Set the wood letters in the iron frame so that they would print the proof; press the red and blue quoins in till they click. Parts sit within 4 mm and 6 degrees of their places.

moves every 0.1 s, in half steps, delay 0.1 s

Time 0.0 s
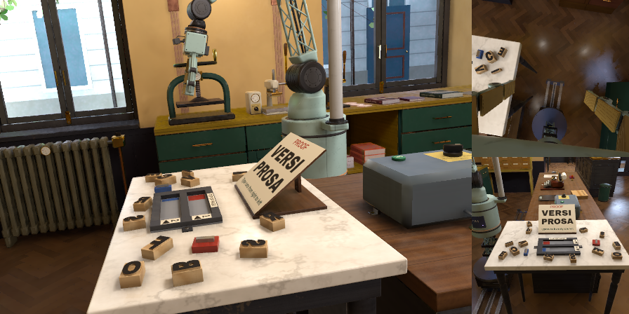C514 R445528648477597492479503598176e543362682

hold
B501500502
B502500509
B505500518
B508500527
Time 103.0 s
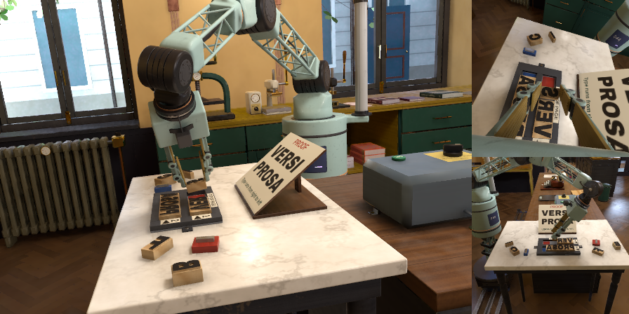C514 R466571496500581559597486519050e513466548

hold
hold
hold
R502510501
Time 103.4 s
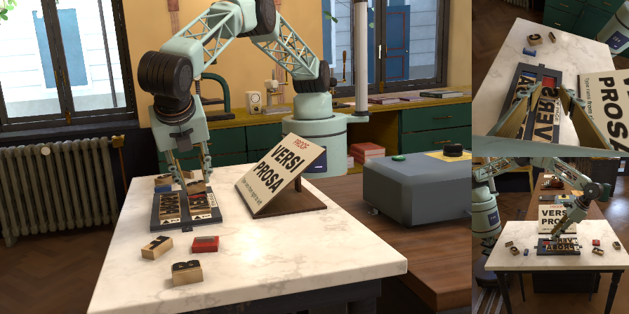C514 R466572497500580560597486519050e513468548

R502520501502500501500
R500526500
R498522499
R498516499
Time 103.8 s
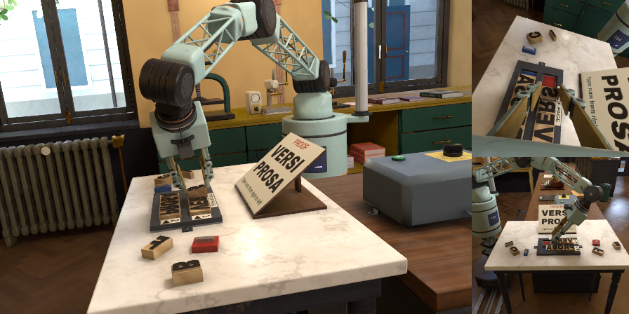C514 R466576497500579561597486518050e513470547

R497512496498498504500
R502514496496498513500
R506516496496500522500
R506510496495500520500
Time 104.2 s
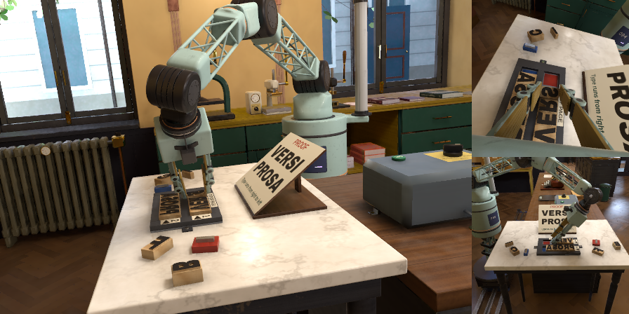C514 R466580496492580559598496519050e517468546

R503506499498500508510
R502500501499500502508
hold
hold
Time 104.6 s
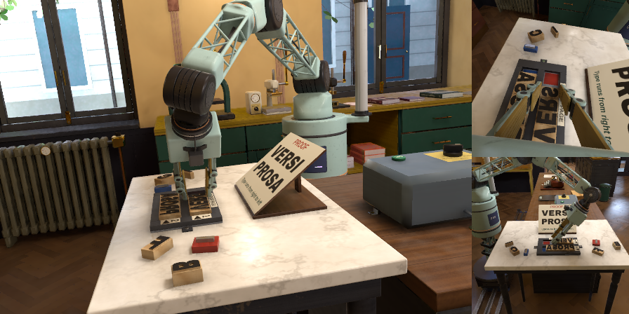C514 R467581496488580559598500520055e519466546

hold
hold
hold
R500482500
R500460504499504502509
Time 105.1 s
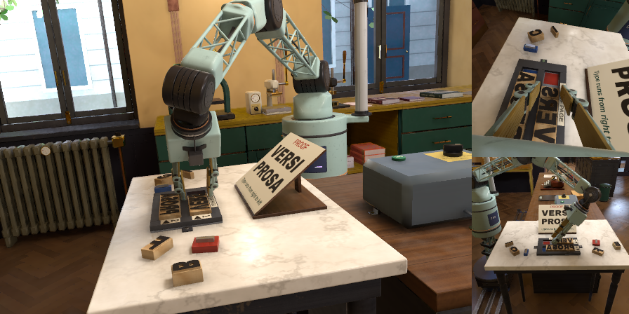C514 R467581496489580559598500519059e518466546

R494442526496512500500
R487442549494522499500
R481450566492530498500
R482466574492534498500
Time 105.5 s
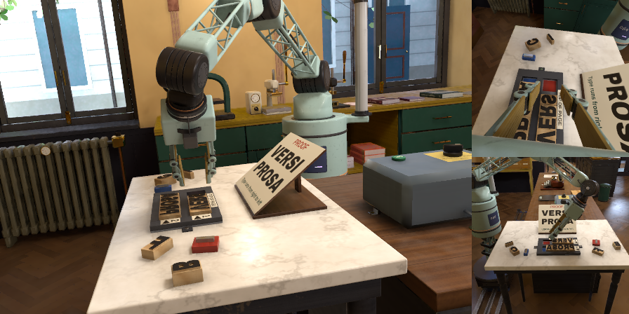C514 R466571501493581558599501511059e517455552

R481476580492536498500
R481484580492536498500
R481488580492536498500
R481492582491536500500
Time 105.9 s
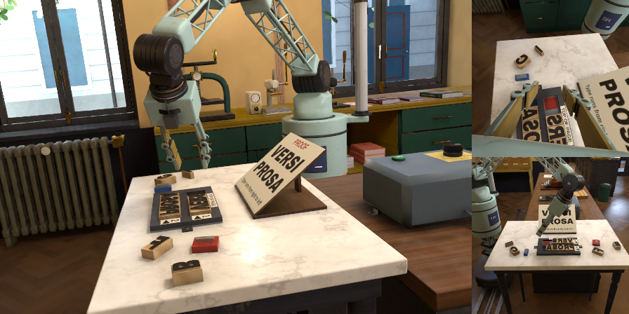C514 R462565518506585552599501486068e508439565

R480494583491536500500
R482496583491536500500
R481502584492536503500
R481502586494536504500
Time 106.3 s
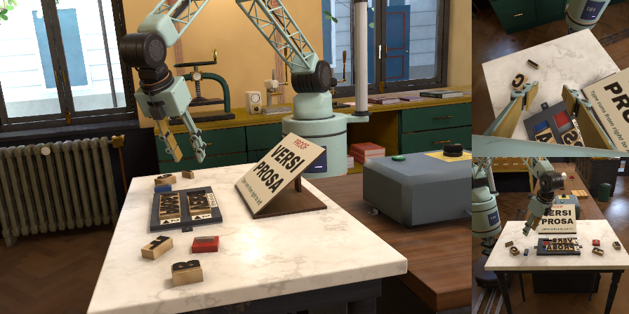C514 R457564535518589543592500460068e501426580

R481506589494534504500
R481512589494532504500
R481518589493530505500
R483522581496526505500
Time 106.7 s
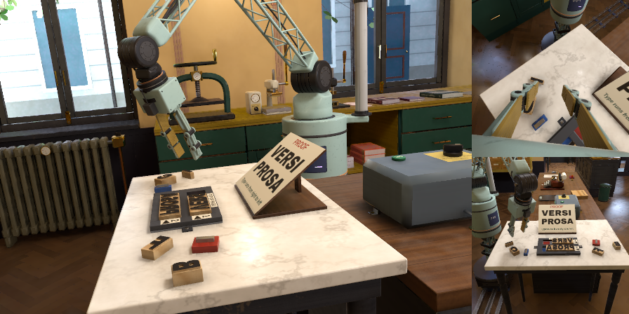C514 R453566554525591532578500438068e495416596

R489522559498516504500
R493522532499506502500
R498516513
R497510505
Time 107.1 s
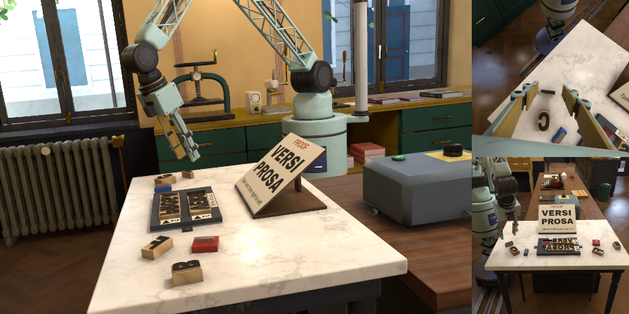C514 R451571567527593525569499428068e490411605

hold
hold
hold
hold
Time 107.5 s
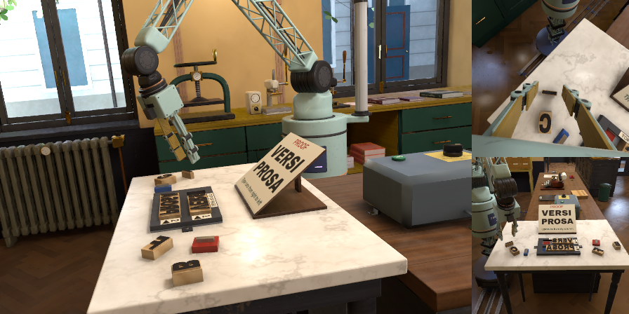C514 R450572568527593525569500428068e490412605

R500514500
R500530500
R500540500
R500536500
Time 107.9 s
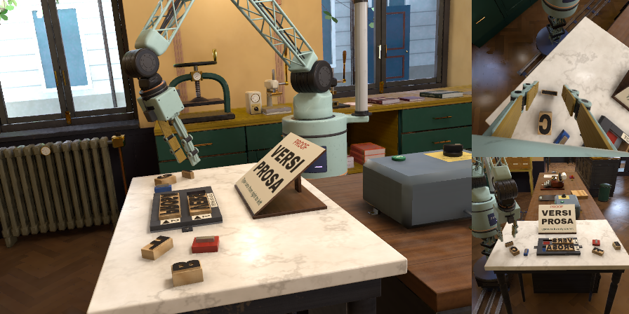C514 R450575568527593526570500428068e489414604

R500528500
R500520500
R500512500
hold
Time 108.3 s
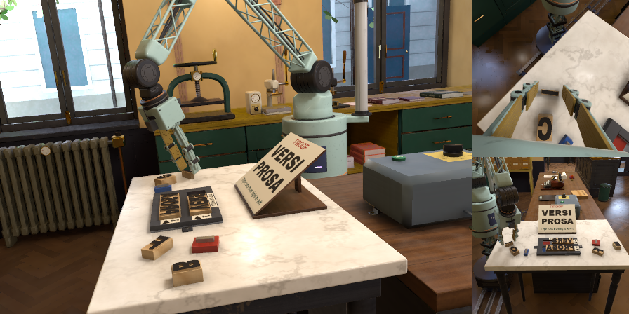C514 R450582568527593526570500428068e487418602

hold
R500498500500500500478
hold
hold
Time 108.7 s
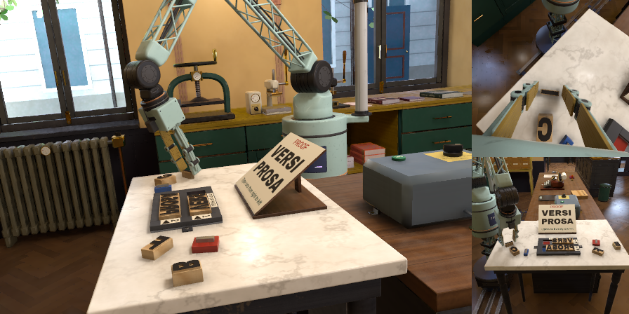C514 R450582568527593526570500428068e487418601

hold
hold
hold
R500500500500500500494
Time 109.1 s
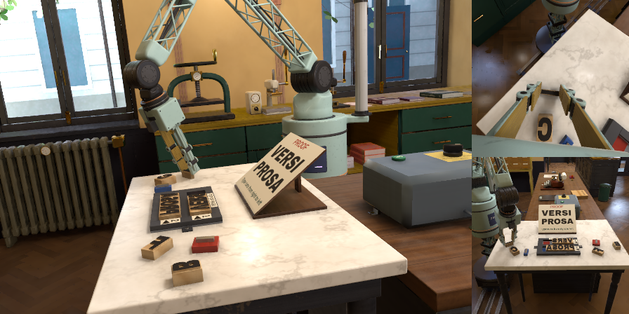C514 R450582568527593526570500428050e487418601

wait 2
R500480496500498500500
R502458486500496500500
R509442462498486499500
R514442440499474497500
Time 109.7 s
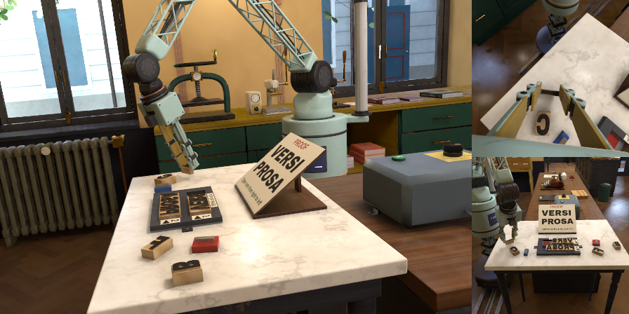C514 R451576566526593526571499430050e488415602

R515452423500466496500
R517468419500464496500
R517480419498464495500
R517486419496464494500
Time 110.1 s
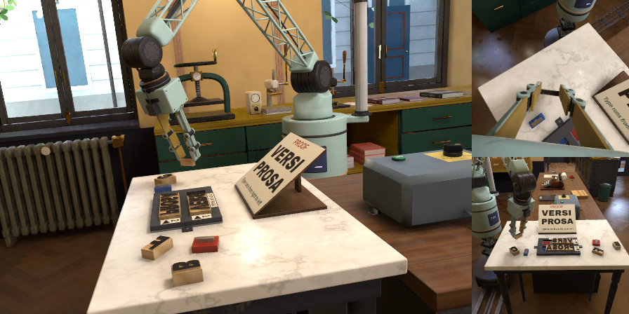C514 R454567550522593531586497450050e496415595

R517492419496462494500
R519498420495462496500
R519500420497464496500
R516504421497464496500
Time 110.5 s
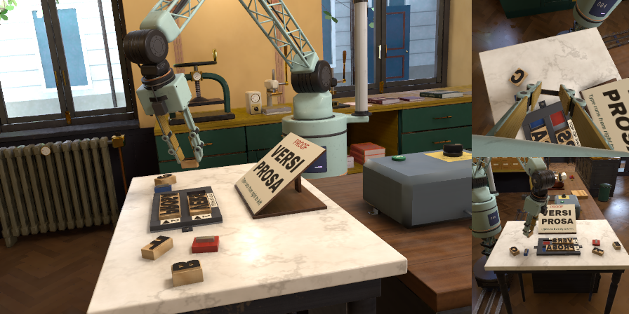C514 R458565533516592535597492476050e502421584

R516510421498462495500
R519512420498462495500
R518518417498464495500
R517524424499468497500
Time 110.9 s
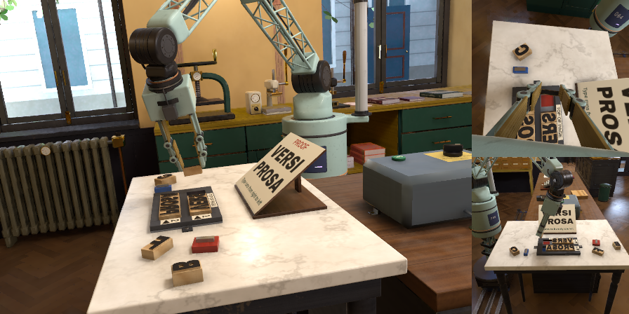C514 R462566515510592538599488504050e507430573

R513528442499478497500
R508528464498488499500
R502522483
R498512495497498501500
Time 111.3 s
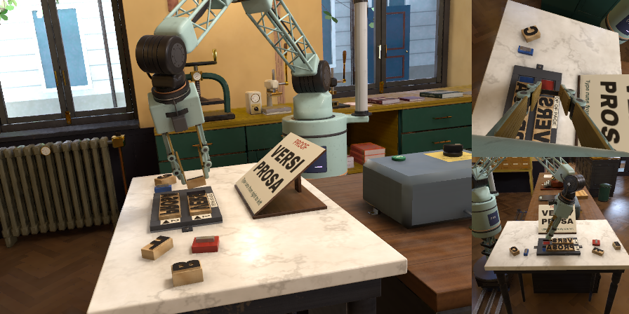C514 R465572504506591540597486518050e510441563

R498504499
R500502500498500499500
hold
hold
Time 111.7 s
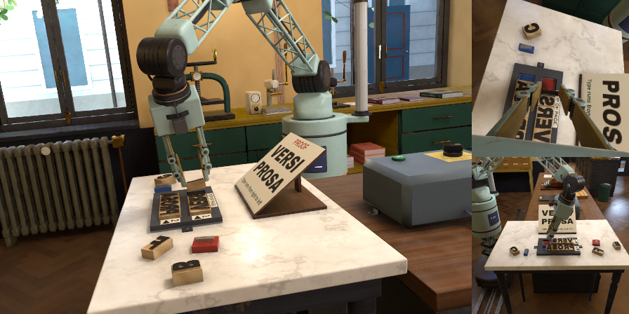C514 R465573504506592539597486519050e510441563

R500510500
R502520501
R502524501
R500522500
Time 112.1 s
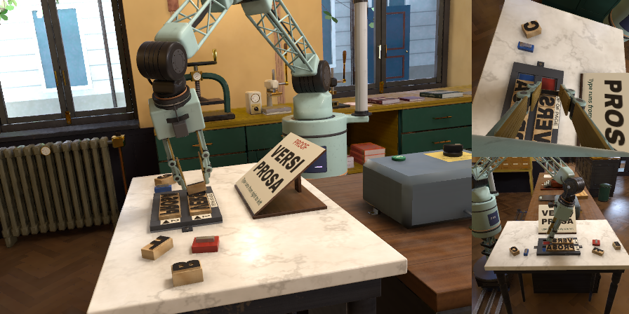C514 R465576504506592539597486519050e510442562

R496516498499500502500
R496512498498500504500
R502512496496500513500
R506516496496500522500
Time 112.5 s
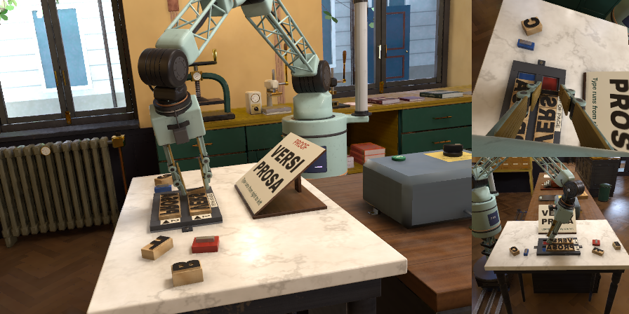C514 R464579504505592539597487518050e509444561

R509512495496498522500
R505504498497500510510
R502502501500502500508
hold
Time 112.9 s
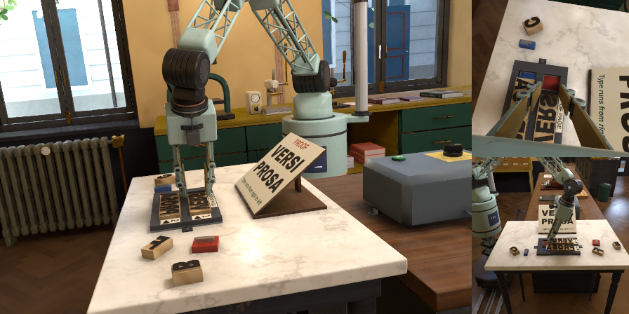C514 R466581503492593536598501519053e516438561

R501502498
hold
hold
R501478498
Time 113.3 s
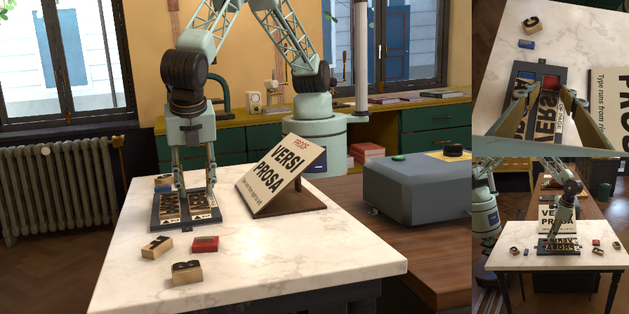C514 R466581503493593537598500518059e516439561

R501454494498500499494
R505436467494502499500
R510436438489506499500
R515450409486508498500
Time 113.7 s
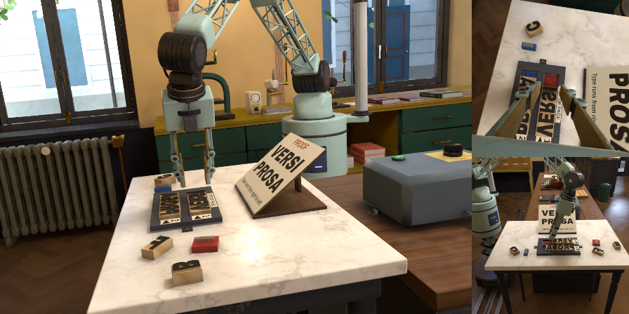C514 R466571499494594534598500517053e517436563

R517466397484510497500
R518484389481510498500
R518494389479510498500
R517498386479510498500
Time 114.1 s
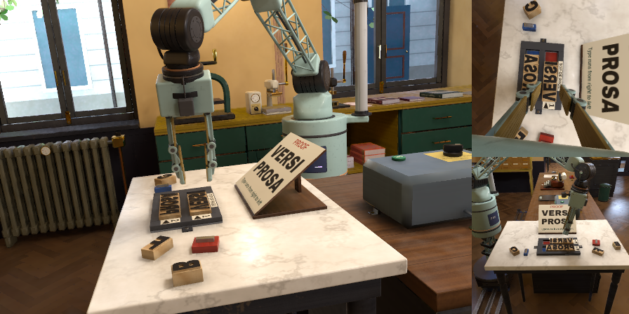C514 R470564477498597523599500510053e519441559

R518504384479510498500
R520512385479508498500
R518514389478508500500
R517526391479508501500
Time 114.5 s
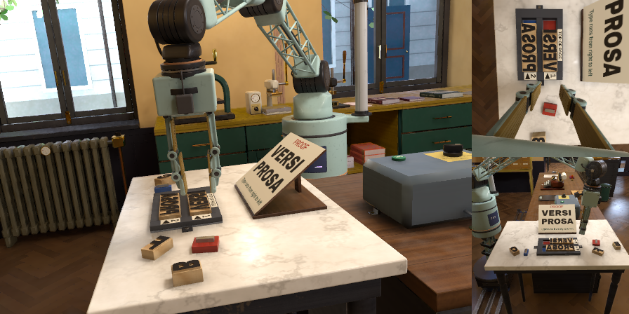C514 R475564453500599511600500504053e520454551

R518532398482508500500
R513532422487504500500
R506530452491502500500
R501522474
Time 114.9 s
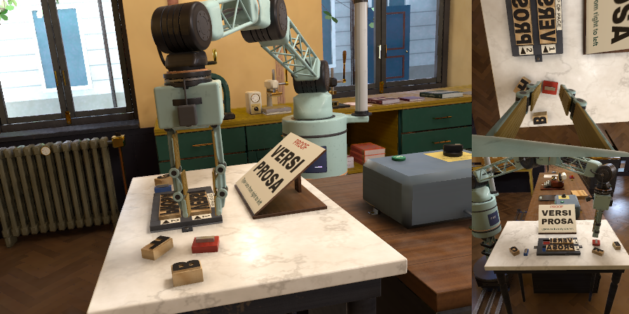C514 R478570434500600503600500499053e521473543

R499516488
hold
hold
hold
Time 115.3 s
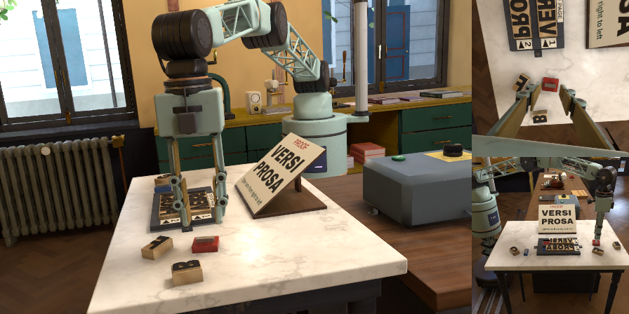C514 R478573432500600501600500499053e521477541

hold
R501516498
R501530498
R500540500
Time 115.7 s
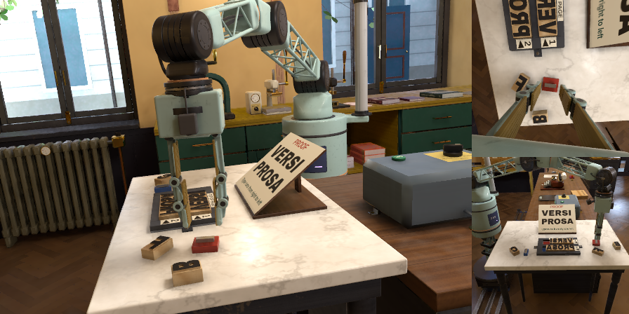C514 R478575432500600500600500499053e521477541

R500536500
R500530500
R500524500
R500510500
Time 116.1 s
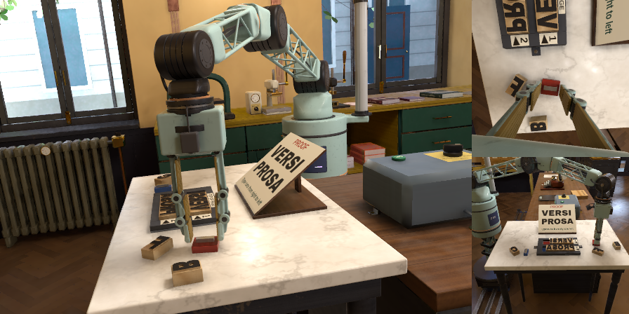C514 R478582432500600501600500499053e521479541

hold
hold
R502500501500500500478
hold
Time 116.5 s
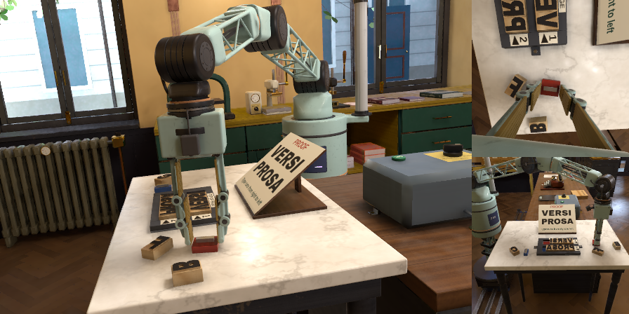C514 R478583432500600500600500499053e521479540

R500500500
hold
hold
hold
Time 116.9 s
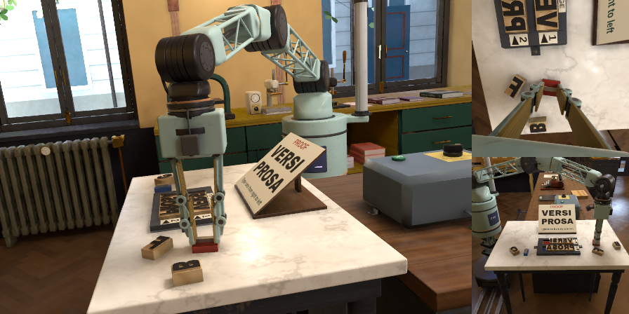C514 R478583432500600500600500499036e521479540

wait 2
R499480506
R498458514
R492440539499498497500
R488440561499496497500
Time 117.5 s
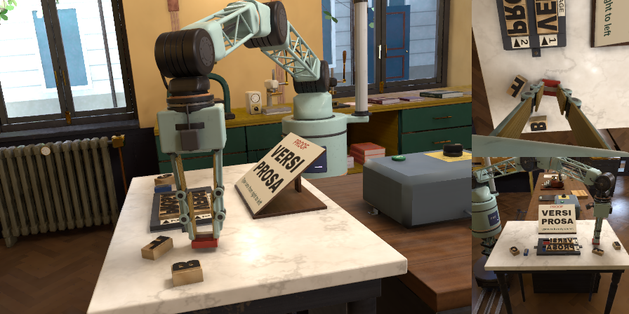C514 R478579434500600500600500499036e521475542

R484448583500494496500
R484458597501492494500
R482472602503492493500
R481478604506492492500
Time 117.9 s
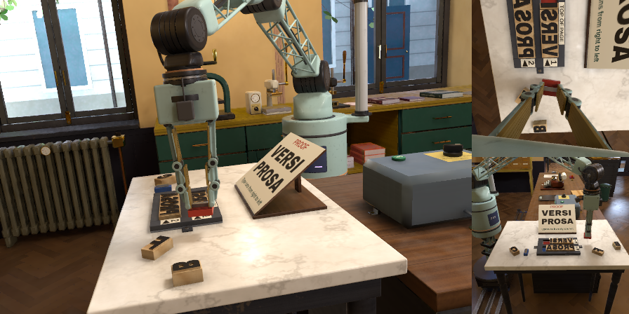C514 R475569450502600498600498503036e519448554

R481486604506492492500
R481494604505492494500
R481498604503492493500
R481502604505492494500
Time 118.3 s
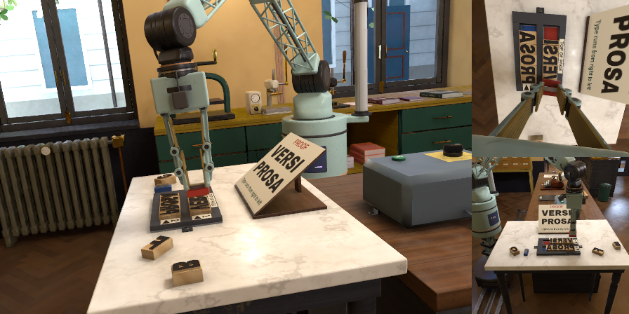C514 R471565473507600499599494509036e515430568

R478506605506492492500
R480510601505492494500
R479518599505492494500
R482524591505492494500
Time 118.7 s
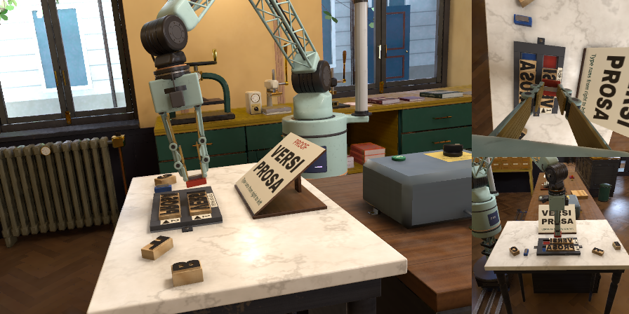C514 R466567495511599500598489515036e510420580

R486526566
R492524540
R497518516504498500500
R499514506
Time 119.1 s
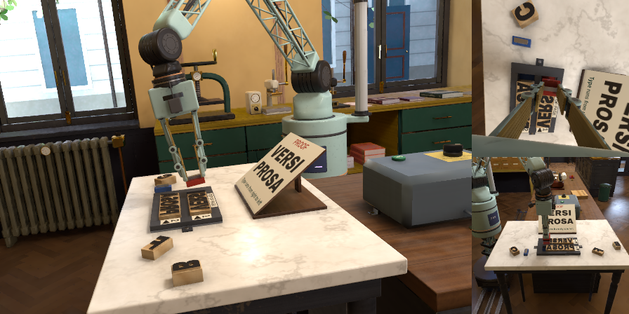C514 R463572510514599501597486518036e506417586

hold
hold
hold
R501504498501500503500
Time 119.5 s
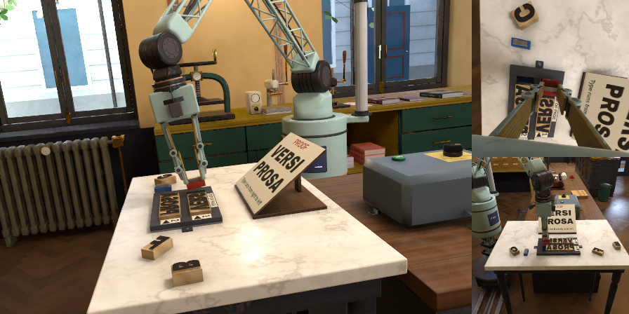C514 R463574511514599503597486519036e506418585

R502510496
R502514496501500503500
R499514497501500503500
R500514496
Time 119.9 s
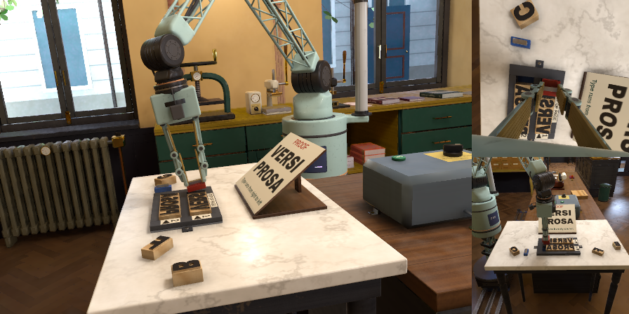C514 R464576511512599504597487519036e506419584

R501516494
R499514497499500502500
R497510501498500504500
R499512502496500513500
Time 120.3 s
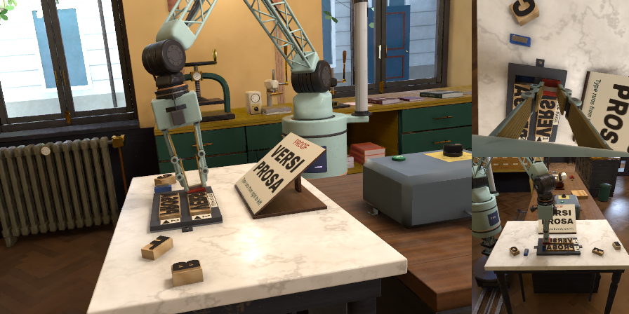C514 R463579510511599504598488519036e506420582

R504518500496500522500
R506520501498500519500
R503514499502500505500
R498524499502500496500
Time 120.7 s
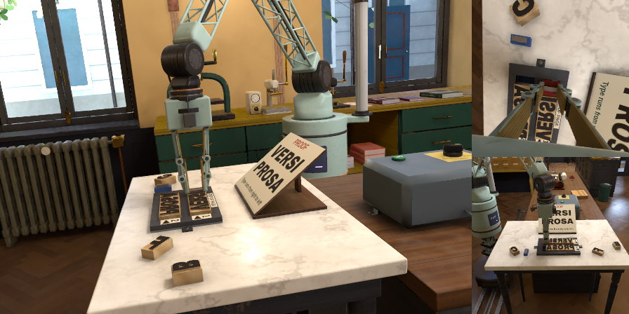C514 R464581510498600500598502519036e512416582

R500528500
R500534500
R500538500
R500540500
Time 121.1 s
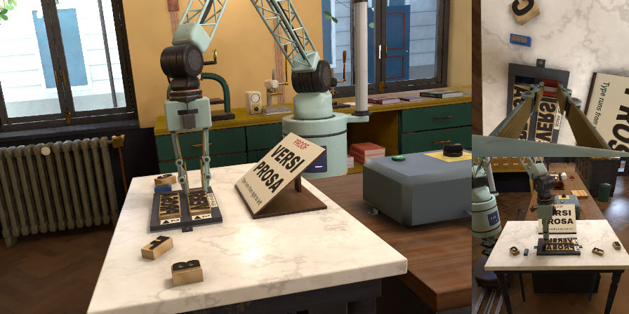C514 R464582510500600500598500519036e511417582

hold
R500528500
R500516500
R500506500
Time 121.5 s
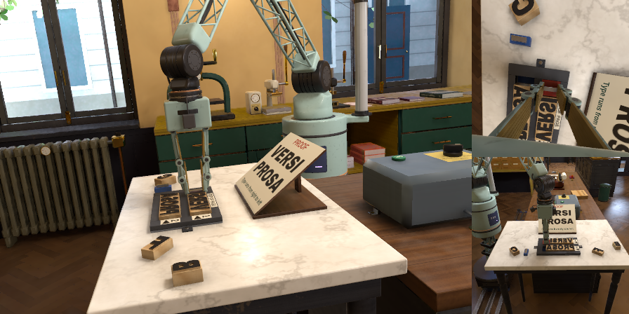C514 R464582510500600500598500519036e511417582

R500496500
R500494500
R500492500
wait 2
R500494500502500501513
R500496500
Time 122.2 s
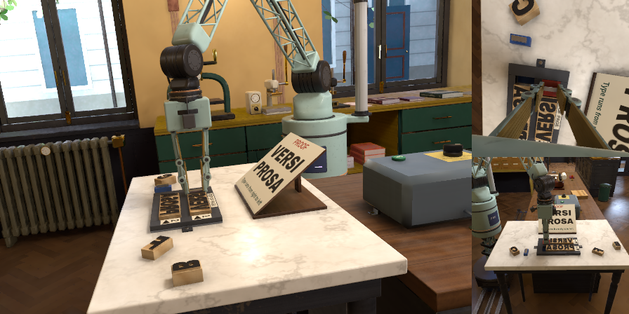C514 R464582510500600500598500519036e511417582

hold
hold
hold
R500502500
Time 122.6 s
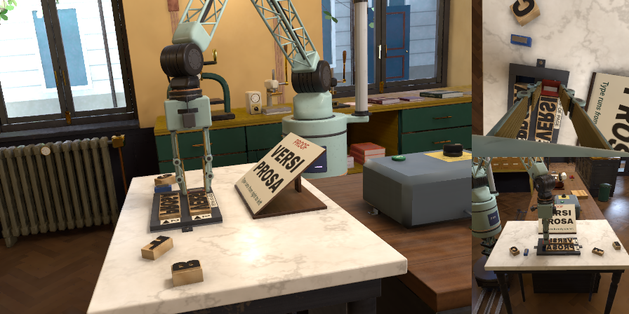C514 R464582510500600501598500519049e511417582

hold
hold
hold
R499480506
R497458512500500500504
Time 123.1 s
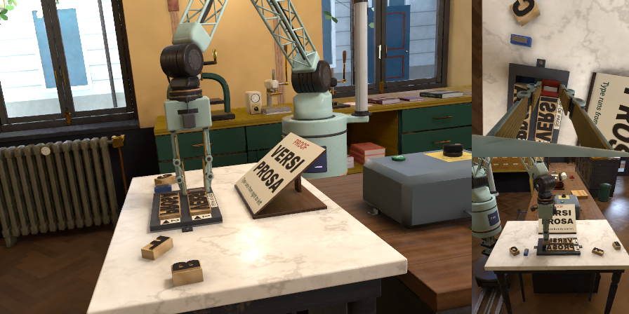C514 R464582510500600501598500519049e511417582

R486434520
R472428526
R450440543
R434458559501502498500
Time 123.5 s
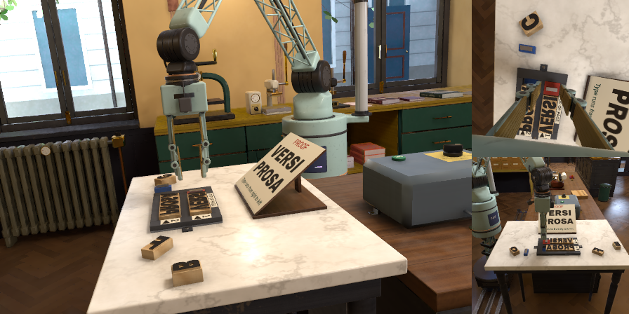C514 R461570514499600501598501519053e512410589

R423486567
R423502567500502500500
R427520563500502500500
R437532556
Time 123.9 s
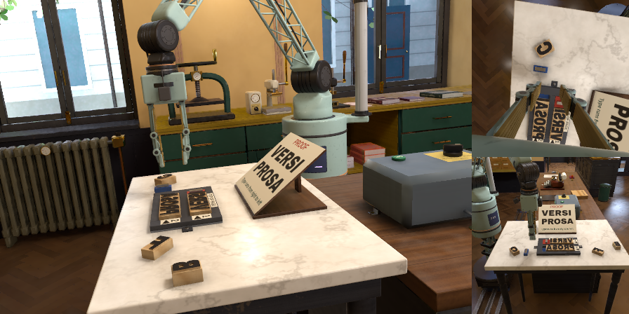C514 R446565527500600500598500518053e505407598

R456534536
R478528518
R492520507
R498514504
